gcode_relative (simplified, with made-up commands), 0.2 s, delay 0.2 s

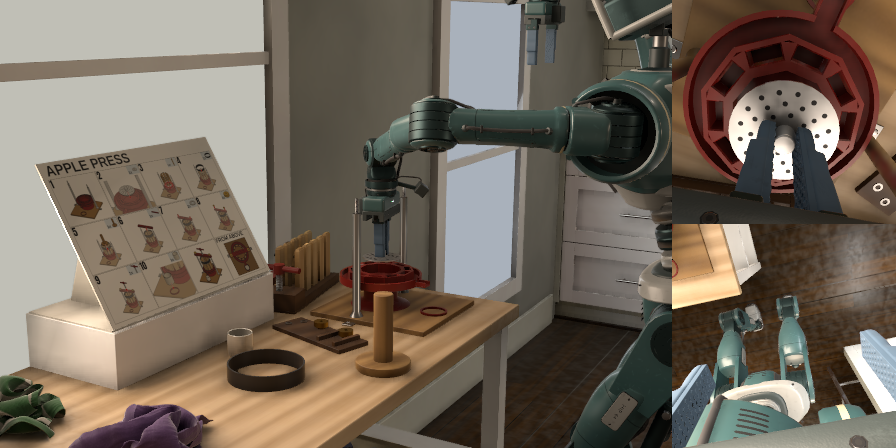R 314 -162 523, 0 0 -100, 0 -100 0, 110. L 539 158 129, -1 0 -100, -16 99 1, 15. Base. Camera -347 1846 601, 50 -84 -21, -86 -51 0

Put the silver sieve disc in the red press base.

T2 G91 G1 X0.0 Y0.0 Z0.0 A0.0 B0.0 C0.0 S0.3
